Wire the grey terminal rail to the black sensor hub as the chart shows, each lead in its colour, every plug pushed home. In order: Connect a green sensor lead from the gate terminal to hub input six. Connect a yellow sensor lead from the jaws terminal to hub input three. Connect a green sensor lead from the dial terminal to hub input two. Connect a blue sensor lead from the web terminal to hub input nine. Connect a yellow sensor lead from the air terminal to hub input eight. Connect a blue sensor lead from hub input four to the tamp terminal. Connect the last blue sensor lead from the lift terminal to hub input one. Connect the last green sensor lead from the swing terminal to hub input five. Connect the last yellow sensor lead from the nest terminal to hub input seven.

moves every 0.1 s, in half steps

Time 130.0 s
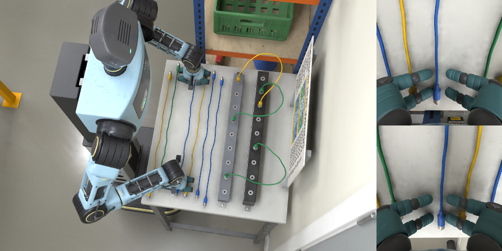C570 R467960352500600500599500485019t519483608i519518608m481518608r481483608e401884321 L485960464500600500401500515019t519517608i519482609m481482609r481517609e419884497

L491510501
Rt500498501r500498501 Lt500502501i500499501r500501501
Lm500499501r500502501
Rm500501502r500497502 Lt500503502r500503502
Rt500497502i500501502 Lm500499502
Rr500497502 Li500498502
R496510501500502500500 L496510501500502500500t500504503
R497514500t500497502i500501502m500502502r500496502 L496514501i500498503r500503503
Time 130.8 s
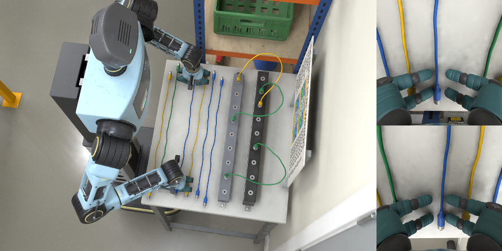C570 R466960352501600500599499485019t519482608i519518608m481518608r481483608e400883320 L485960464501600500401501515018t519517608i519482608m481482608r481517608e419883497

Rt500497503r500496503 Lm500499503r500504503
Rt500503502i500496502m500497502r500502502 Lt500498502i500503502m500504502r500498502
Ri500496501m500496501r500503501 Lt500497501i500504501m500504501r500497501
Rt500504501i500496501r500504501 Lt500496501i500504501m500504501r500496501
Rt500504501i500496501m500496501r500504501 Lt500496501i500504501m500504501r500496501
